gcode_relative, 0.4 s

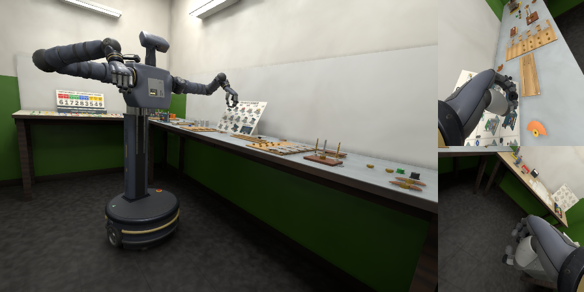R 457 -395 1038, 0 0 -100, 99 -13 0, 14, tips 18 26 106, 17 67 108, 7 43 74, -10 40 66, -22 39 59. L 454 394 1036, 0 0 -100, -99 -14 0, 18, tips 14 -30 124, 24 -63 125, 6 -63 125, -10 -43 56, -22 -42 51. Base. Camera 1280 -842 1025, -58 79 -19, 80 60 8

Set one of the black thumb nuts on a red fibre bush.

T1 G91 G1 X0.3 Y0.3 Z0.2 A0.0 B0.0 C0.0 S13.6
T2 G91 G1 X-0.2 Y0.7 Z-0.2 A0.0 B0.0 C0.5 S2.8
M100 (base) -0.1 0.0 10.3
